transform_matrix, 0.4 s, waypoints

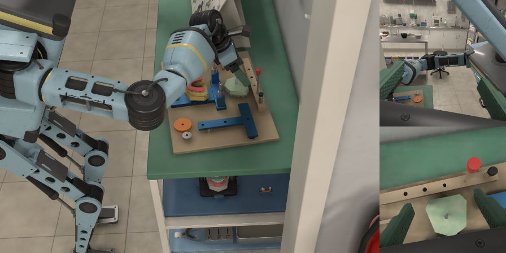R 645 -66 89, 49 5 -87, 10 -100 0, 90. L 372 193 448, -14 -99 -7, -97 15 -18, 110. Camera 514 -1193 990, -3 71 -70, 100 -3 -6
right matrix: 0.868 0.099 0.487 0.645 0.086 -0.995 0.049 -0.066 0.489 -0.001 -0.872 0.089; gripper: 0.090
left matrix: -0.191 -0.971 -0.144 0.372 -0.042 0.154 -0.987 0.193 0.981 -0.182 -0.070 0.448; gripper: 0.110

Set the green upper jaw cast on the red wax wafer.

right matrix: 0.866 0.100 0.490 0.646 0.087 -0.995 0.049 -0.066 0.492 0.000 -0.870 0.044
